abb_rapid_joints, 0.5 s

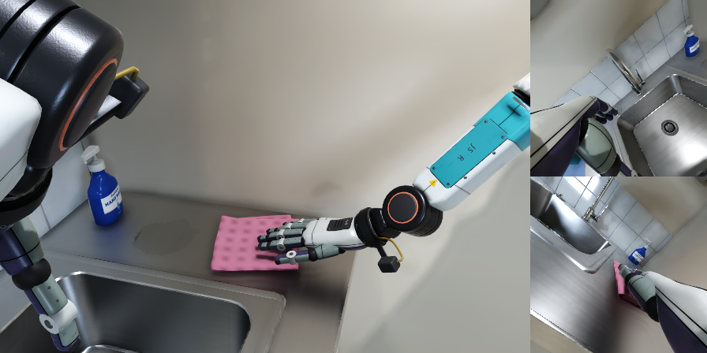R joints 60 93 -108 105 -45 -20 135, 400 -493 896, 30 -1 -95, 95 -4 30, 27, tips 55 103 75, 27 141 91, 4 150 97, -17 141 93, -39 121 81. L joints 94 16 -77 100 58 -97 78, 529 -55 1203, 0 0 -100, -100 0 0, 93, tips 15 10 122, 21 -103 119, 4 -105 123, -13 -106 119, -28 -102 98. Torso joints 503. Camera 264 107 1438, 29 -83 -49, -95 -30 -5
T_ROB_R: MoveAbsJ [60.4,92.5,-108.4,104.9,-45.5,-19.8,134.7], vmax, fine, tool0;
T_ROB_R: g_MoveTo 26.8;
T_ROB_R: Set_thumb [55.0,103.5,74.7];
T_ROB_R: Set_index [27.2,141.0,91.4];
T_ROB_R: Set_middle [4.4,149.6,97.1];
T_ROB_R: Set_ring [-17.5,141.4,92.6];
T_ROB_R: Set_little [-39.5,120.5,80.8];
T_ROB_L: MoveAbsJ [93.6,16.2,-77.1,99.9,57.6,-96.9,77.7], vmax, fine, tool0;
T_ROB_L: g_MoveTo 93.1;
T_ROB_L: Set_thumb [15.0,9.7,122.0];
T_ROB_L: Set_index [21.2,-103.4,119.0];
T_ROB_L: Set_middle [4.0,-105.0,122.9];
T_ROB_L: Set_ring [-12.5,-105.6,119.4];
T_ROB_L: Set_little [-28.4,-101.5,98.4];
Set_torso [503.3];

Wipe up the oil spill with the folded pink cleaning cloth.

T_ROB_R: MoveAbsJ [58.3,88.3,-110.5,99.7,-54.5,-22.3,144.9], vmax, fine, tool0;
T_ROB_R: g_MoveTo 27.3;
T_ROB_R: Set_thumb [55.8,103.3,75.0];
T_ROB_R: Set_index [27.1,140.6,90.9];
T_ROB_R: Set_middle [4.4,148.7,98.0];
T_ROB_R: Set_ring [-17.6,141.0,93.0];
T_ROB_R: Set_little [-39.7,120.1,81.3];
T_ROB_L: MoveAbsJ [93.5,16.2,-77.2,99.5,57.6,-96.8,77.5], vmax, fine, tool0;
